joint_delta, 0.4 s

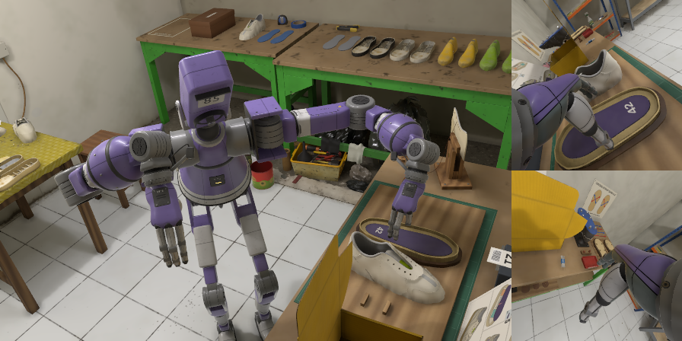R joints 143 36 -73 93 -103 98 -127, 567 -127 338, 0 0 -100, 100 0 0, 96, tips 15 -12 123, 21 106 124, 4 106 125, -13 107 122. L joints 125 95 -94 86 122 -69 -60, 423 490 86, -2 -1 -100, -70 71 1, 96, tips 15 9 124, 24 -103 125, 6 -103 126, -10 -40 65. Torso joints 347. Base. Camera 1362 -45 1032, -82 11 -57, 21 97 -11

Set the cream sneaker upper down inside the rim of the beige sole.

L527388575462458442596499t500503499i500497499m500497499r500500500 B500500500
